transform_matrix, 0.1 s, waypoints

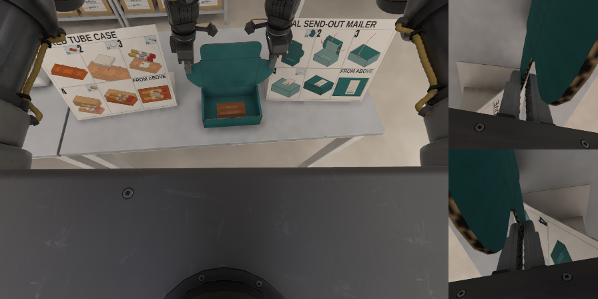R 630 -175 965, 1 -9 -100, 100 7 0, 4. L 610 123 964, -1 9 -100, -100 -7 0, 8. Base. Camera 105 0 1489, 35 0 -94, -1 -100 0
right matrix: -0.069 0.998 0.006 0.630 0.994 0.069 -0.086 -0.175 -0.086 0.000 -0.996 0.965; gripper: 0.004
left matrix: 0.065 -0.998 -0.007 0.610 -0.994 -0.065 0.089 0.123 -0.089 0.001 -0.996 0.964; gripper: 0.008
base: 0.000 0.000 0.000

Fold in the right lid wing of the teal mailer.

right matrix: -0.063 0.998 0.005 0.631 0.994 0.063 -0.085 -0.174 -0.086 0.000 -0.996 0.965; gripper: 0.001
left matrix: 0.069 -0.998 -0.002 0.610 -0.994 -0.068 0.087 0.123 -0.087 -0.004 -0.996 0.964; gripper: 0.005
base: 0.000 0.000 -0.001
